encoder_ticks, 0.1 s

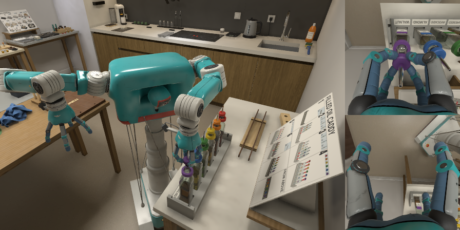R joints 76 100 -52 122 115 -99 -46, 331 -393 1140, 0 0 -100, 0 100 0, 126, tips 0 -73 123, 72 0 123, 0 72 123, -72 0 123. L joints 108 11 -83 38 -71 94 -135, 549 -4 1097, -1 1 -100, -100 6 1, 26, tips 0 17 123, 20 0 123, 0 -22 123, -19 0 122. Torso joints 472. Base. Camera 1010 -206 1627, -78 25 -57, 32 95 -2
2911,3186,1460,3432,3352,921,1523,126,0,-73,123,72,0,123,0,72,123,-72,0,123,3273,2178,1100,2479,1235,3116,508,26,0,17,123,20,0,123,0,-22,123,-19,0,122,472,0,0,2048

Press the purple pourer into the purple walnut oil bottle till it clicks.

2911,3186,1460,3431,3352,921,1523,126,0,-73,123,72,0,123,0,72,123,-72,0,123,3267,2180,1098,2488,1233,3110,513,12,0,-6,108,-12,-2,101,0,12,101,13,-2,100,472,0,0,2048
